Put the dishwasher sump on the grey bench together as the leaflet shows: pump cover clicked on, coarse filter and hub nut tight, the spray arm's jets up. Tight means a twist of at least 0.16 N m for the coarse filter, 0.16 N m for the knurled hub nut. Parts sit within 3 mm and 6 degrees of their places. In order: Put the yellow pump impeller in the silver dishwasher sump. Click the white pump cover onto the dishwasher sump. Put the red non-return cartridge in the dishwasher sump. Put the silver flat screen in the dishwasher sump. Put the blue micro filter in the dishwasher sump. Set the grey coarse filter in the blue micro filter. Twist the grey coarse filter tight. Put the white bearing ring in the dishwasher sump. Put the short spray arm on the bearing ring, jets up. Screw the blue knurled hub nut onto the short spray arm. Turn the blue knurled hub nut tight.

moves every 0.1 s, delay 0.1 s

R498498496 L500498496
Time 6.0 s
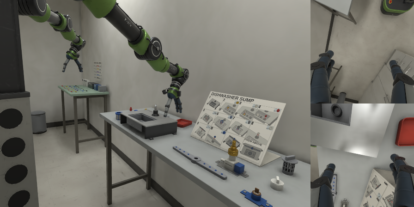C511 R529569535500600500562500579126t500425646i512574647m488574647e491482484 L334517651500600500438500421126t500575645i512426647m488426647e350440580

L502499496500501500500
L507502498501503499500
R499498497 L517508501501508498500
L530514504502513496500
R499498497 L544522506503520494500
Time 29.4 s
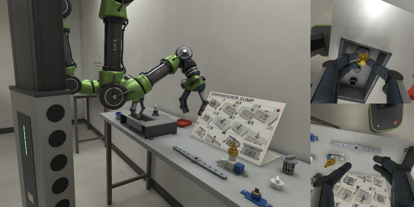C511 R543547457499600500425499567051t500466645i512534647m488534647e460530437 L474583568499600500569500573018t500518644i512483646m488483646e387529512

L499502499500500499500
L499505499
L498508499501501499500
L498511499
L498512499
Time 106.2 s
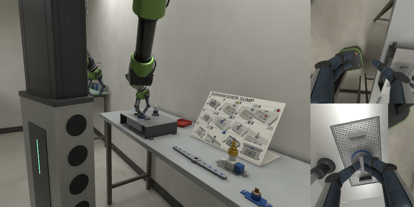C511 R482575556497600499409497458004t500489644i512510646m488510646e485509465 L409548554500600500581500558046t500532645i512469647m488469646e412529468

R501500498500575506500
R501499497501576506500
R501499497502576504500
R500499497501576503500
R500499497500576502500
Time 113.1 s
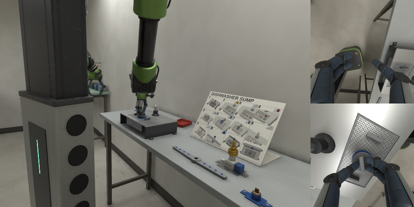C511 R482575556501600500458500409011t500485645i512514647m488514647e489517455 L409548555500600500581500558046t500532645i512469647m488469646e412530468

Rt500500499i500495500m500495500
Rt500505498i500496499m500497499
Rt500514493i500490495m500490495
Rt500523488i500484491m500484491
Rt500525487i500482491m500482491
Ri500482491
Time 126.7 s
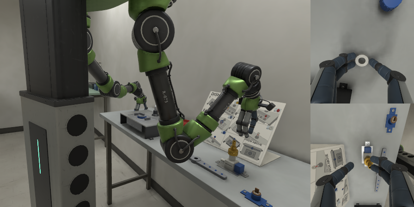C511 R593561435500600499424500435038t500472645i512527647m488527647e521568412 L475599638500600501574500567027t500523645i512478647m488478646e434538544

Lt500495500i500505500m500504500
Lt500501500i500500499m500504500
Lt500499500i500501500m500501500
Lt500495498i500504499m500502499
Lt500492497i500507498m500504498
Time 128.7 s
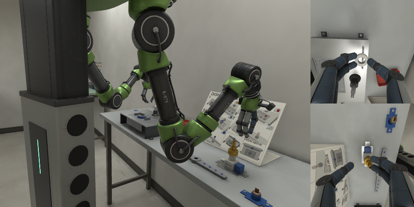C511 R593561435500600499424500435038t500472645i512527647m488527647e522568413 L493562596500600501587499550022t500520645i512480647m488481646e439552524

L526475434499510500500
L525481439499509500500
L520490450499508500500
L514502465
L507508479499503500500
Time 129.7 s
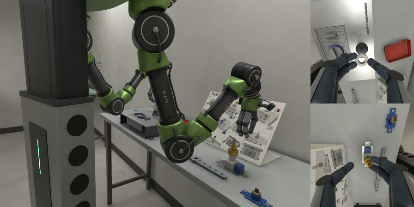C511 R593561435500600499424500435038t500472645i512527647m488527647e522568413 L504558571500600500593500538023t500521646i512480647m488481646e443556514

hold
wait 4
L499502500
L499505500
L498509500
L498512499
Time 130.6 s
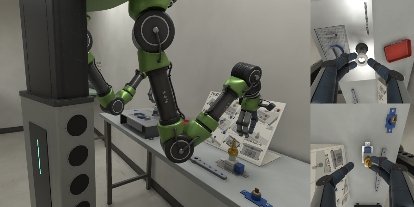C511 R594561435500600499424500435038t500472645i512527647m488527647e522568413 L504559571500600500593500538023t500521645i512480647m488481646e443557514

L499513499
L499513500
L499512500
L499512500
L499514500
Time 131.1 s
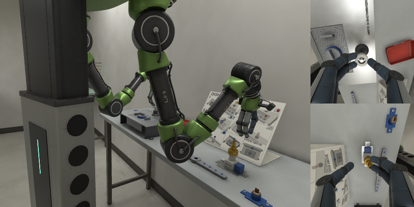C511 R593561435500600499424500435038t500472645i512527647m488527647e522568413 L504563571500600500593500538023t500521645i512480647m488481646e441558512

L499516499
L499516499
L499514500
L498509500
hold
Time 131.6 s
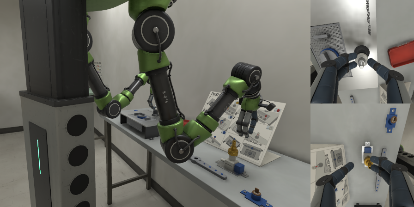C511 R594561435500600499424500435038t500472645i512527647m488527647e522568413 L504570571500600500593500538023t500521645i512480647m488481646e439560510

hold
hold
Lt500496499i500505499m500503499
L499499500t500499500i500502500m500501500
Lt500501500i500499500m500499500
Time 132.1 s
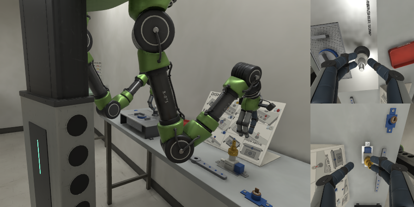C511 R594561435500600499424500435038t500472645i512527647m488527647e522568413 L504571571500600500593500538024t500521646i512479647m488481646e439560509

Lt500502500i500498500m500498500
Lt500503500i500496500m500496500
Lt500504500i500496500m500495500
Lt500507500i500493500m500492500
hold
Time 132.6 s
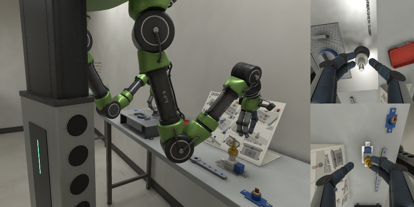C511 R594561435500600499424500435038t500472645i512527647m488527647e522568413 L504571572500600500593500538034t500526646i512474647m488475647e439560509

hold
hold
R498498490501502500500t500492500i500508500m500508500 L499489499
R498498480501503500500t500490500i500510500m500510500 L499477499
R498496466501505500500 L499459500
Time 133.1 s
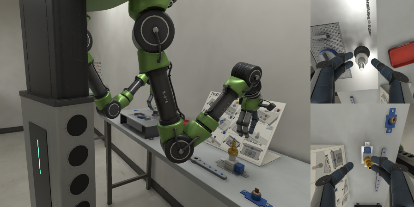C511 R593561433500600500423500436045t500468645i512530647m488530647e521568412 L504569571500600500593500538042t500530646i512471647m488471647e439560510

R498496457500507500500 L499449503
R498495452500508500500 L500456519500496500500
R497495453500508500500 L500473537500493500500
R497495459500507500500 L501499553500490500500
R498496469500505500500 L501520561500489500500
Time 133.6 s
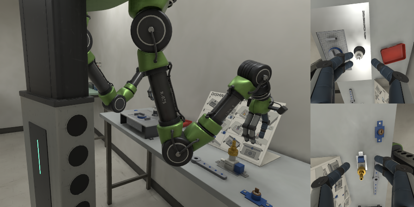C511 R593559415500600501417501445057t500462645i512536646m488537647e521568407 L504554581500600500590500543042t500530646i512471647m488471647e446552520

R498498481 L501533565500488500500
R498499490 L501539566501488500500
L501540566501487500500
L501541564501488500500
L501538559501489499500
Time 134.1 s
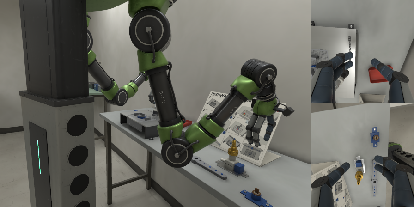C511 R593559410500600501416500447058t500462645i512536646m488537647e521568405 L505569607499600499582501558042t500530646i512471647m488471647e446545531

L500534553502490499500
L500527542502492499500
L500520531502494499500
L500512519
L499506509501498500500
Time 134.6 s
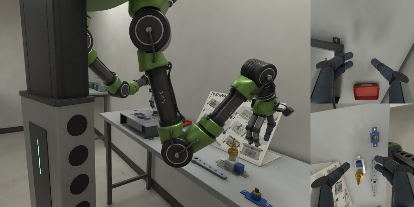C511 R593559410500600501415500447058t500462645i512536646m488537647e521568405 L505580624500600500575500566042t500530646i512471647m488471647e448536539

L499502503
hold
hold
hold
B500503500
B501512500
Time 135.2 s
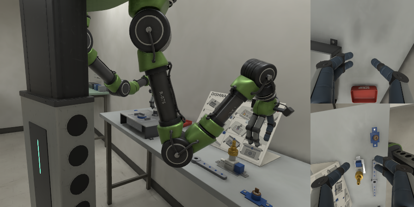C511 R593559410500600501415500447058t500462645i512536646m488537647e521568406 L505580625499600500575500567042t500530646i512471647m488471647e448535540

B502525500
B503538500
R495496504 B504549500
B505557500
B505561500
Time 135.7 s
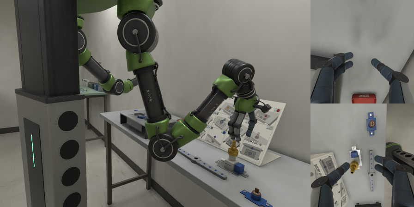C511 R579559422500600501415500447058t500462645i512536646m488537647e510568416 L492580638499600500575500567042t500530646i512471647m488471647e436535550

B505562500
B505561500
B505557500
B505550500
B504540500
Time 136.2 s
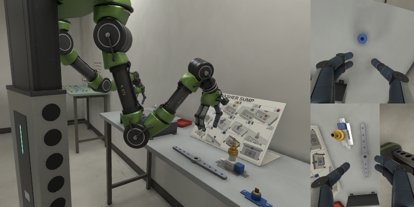C511 R553559447500600501415500447058t500462645i512536646m488537647e482568442 L466581662500600500575500567042t500530646i512471647m488471647e409535576

B502528500
B501515500
hold
hold
hold
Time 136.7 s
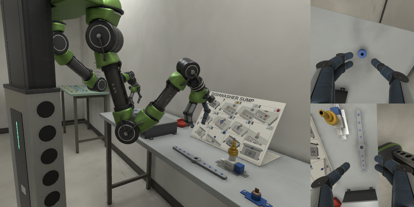C511 R548559452500600501415500447058t500462645i512536646m488537647e476568447 L460580667500600500575500567042t500530646i512471647m488471647e403535581

hold
hold
hold
hold
hold
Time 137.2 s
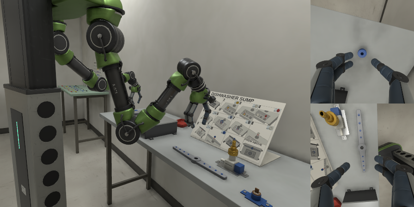C511 R548559452500600501415500447058t500462645i512536646m488537647e476568447 L460581667500600500575500567042t500530646i512471647m488471647e403535581

hold
R501511498
R501523497
R501542496
R501555496
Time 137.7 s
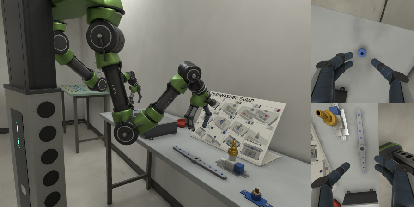C511 R549565451500600501416500447058t500462645i512537646m488537647e472569448 L460581667500600500575500567042t500530646i512471647m488471647e403535581

R500563497
R500562498
R499553499
R499540499499500499500
R499525500
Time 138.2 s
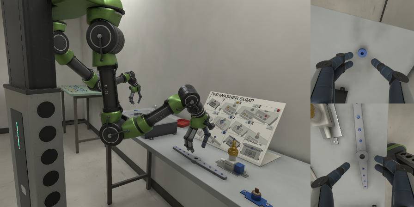C511 R549587451499600501416500447058t500462645i512537646m488537647e460571449 L460580667500600500575500567042t500530646i512471647m488471647e403535581

hold
hold
hold
hold
R498506499
R498512499
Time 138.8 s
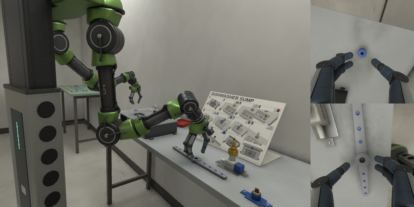C511 R549591451500600500416500446058t500462645i512537646m488537647e456571449 L460580667500600500575500567042t500530646i512471647m488471647e403535581

R498516499
R499515499
R499513499
R500511499
hold
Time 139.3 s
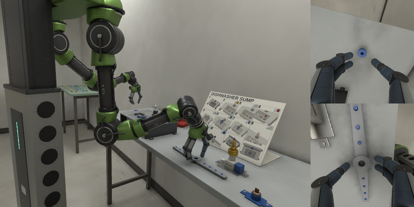C511 R549597451500600500416500446058t500462645i512537646m488537647e453571450 L460580667500600500575500567042t500530646i512471647m488471647e403535581

hold
hold
R499500500
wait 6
Rt500505500i500495500m500495500
hold
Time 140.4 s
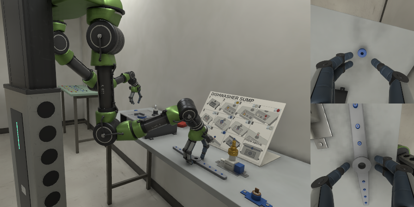C511 R549599451500600500416500446058t500462645i512537646m488537647e453571450 L460581667500600500575500567042t500530646i512471647m488471647e403535581

Ri500495500m500495500
Rt500505500i500495500m500495500
Rt500505500i500495500m500495500
Ri500495500m500495500
Rt500505500i500495500m500495500
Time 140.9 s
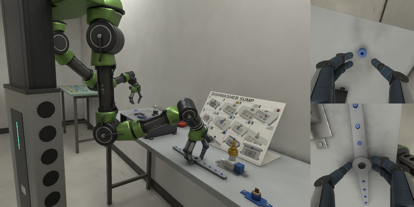C511 R549599451500600500416500446043t500469645i512529647m488529647e453571450 L460581667500600500575500567042t500530646i512471647m488471647e403535581

Rt500504500i500495500m500495500
Rt500504500i500495500m500495500
Ri500498499m500497499
Rt500511497i500492498m500492498
Rt500519493i500486495m500486495
R500493500t500522492i500484495m500484495
